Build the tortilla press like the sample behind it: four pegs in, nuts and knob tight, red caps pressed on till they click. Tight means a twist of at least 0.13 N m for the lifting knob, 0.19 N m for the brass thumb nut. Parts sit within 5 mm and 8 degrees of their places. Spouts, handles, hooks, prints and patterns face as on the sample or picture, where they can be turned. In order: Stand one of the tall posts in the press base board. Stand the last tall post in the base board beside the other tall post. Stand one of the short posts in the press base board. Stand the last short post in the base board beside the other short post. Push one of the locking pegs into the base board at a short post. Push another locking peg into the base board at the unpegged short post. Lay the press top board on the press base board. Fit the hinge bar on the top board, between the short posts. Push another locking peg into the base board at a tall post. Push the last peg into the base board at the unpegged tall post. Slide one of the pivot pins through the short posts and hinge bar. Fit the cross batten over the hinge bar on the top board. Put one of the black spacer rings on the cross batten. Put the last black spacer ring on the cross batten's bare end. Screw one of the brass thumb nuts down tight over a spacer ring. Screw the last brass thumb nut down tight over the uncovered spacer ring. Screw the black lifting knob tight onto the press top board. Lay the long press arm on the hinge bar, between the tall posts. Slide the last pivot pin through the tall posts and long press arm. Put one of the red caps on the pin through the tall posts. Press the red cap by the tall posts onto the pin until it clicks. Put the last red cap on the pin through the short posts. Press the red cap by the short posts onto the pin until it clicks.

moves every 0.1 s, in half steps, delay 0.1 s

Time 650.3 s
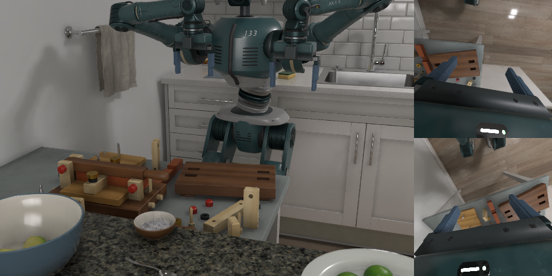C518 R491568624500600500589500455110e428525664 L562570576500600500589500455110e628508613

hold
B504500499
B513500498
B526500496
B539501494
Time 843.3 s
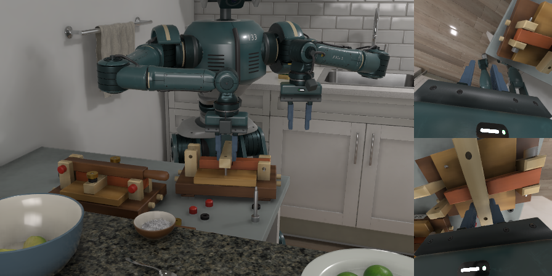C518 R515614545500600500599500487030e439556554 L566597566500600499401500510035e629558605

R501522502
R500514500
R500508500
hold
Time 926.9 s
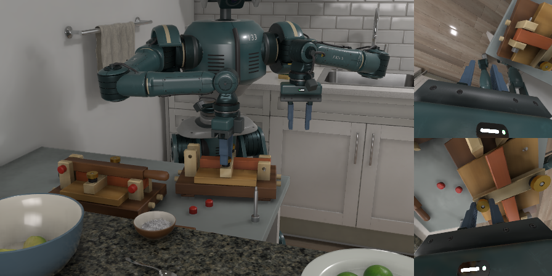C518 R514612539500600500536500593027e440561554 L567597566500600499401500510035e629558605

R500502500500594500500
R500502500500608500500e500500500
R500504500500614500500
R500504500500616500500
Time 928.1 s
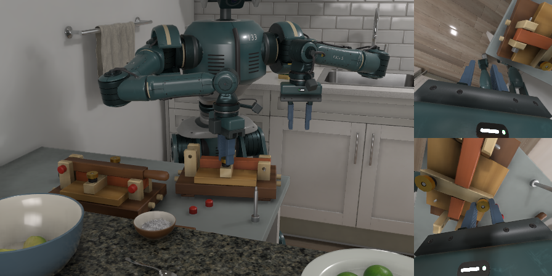C518 R514612539500600500538500408027e440565555 L567597566500600499401500510035e629558605

R500506500500616500500
R500506500500616500500
R500506500500616500500
R500506500500616500500e501508502
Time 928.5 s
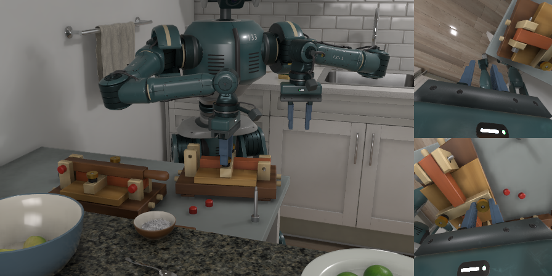C518 R514612539500600500457500410027e441567555 L567597566500600499401500510035e629558605

R500506500500618500500
R500506500500618500500
R500508500500616500500
R500508500500616500500
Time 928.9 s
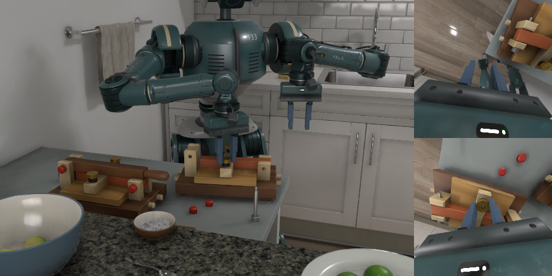C518 R514612539500600500404500473027e441569555 L567597566500600499401500510035e629558605

R500508500500616500500
R500508500500616500500
R500508500500616500500
R500508500500612500500
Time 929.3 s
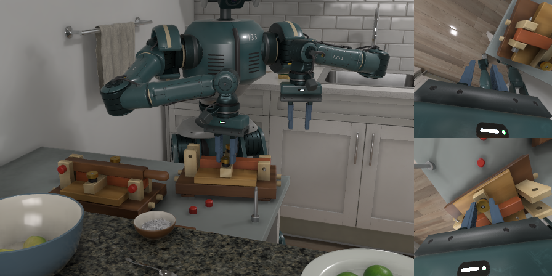C518 R514612539500600500416500554027e442572556 L567597566500600499401500510035e629558605

R500508500500594500500
R500508500500568500500
R500508500500538500500e500500500
hold
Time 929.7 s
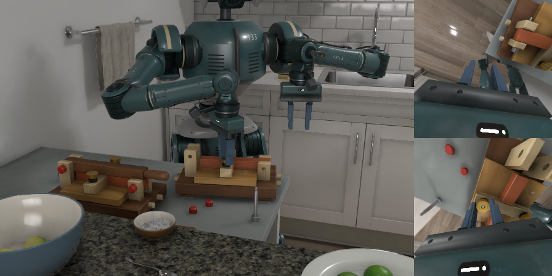C518 R514613540500600500461500592027e442574556 L567597566500600499401500510035e629558605

hold
hold
R500504500500498500510
R500502500500494500508
R500500500500464500500
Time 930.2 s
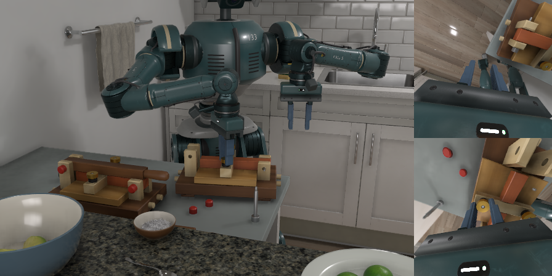C518 R514613540500600500464500593027e442573556 L567597566500600499401500510035e629558605

R500498500500430500500
R500498500500404500500
R500500500500390500500
R500500500500384500500
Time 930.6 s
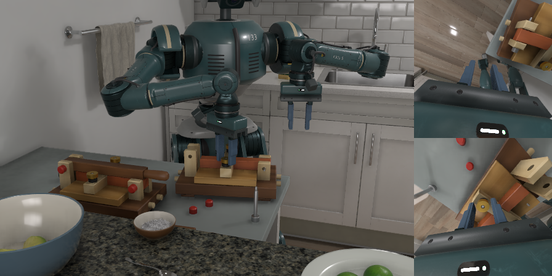C518 R514612540500600500428500569035e442572556 L567597566500600499401500510035e629558605

R500500500500384500500
R500500500500384500500
R500500500502384499500
R500500500502384499500
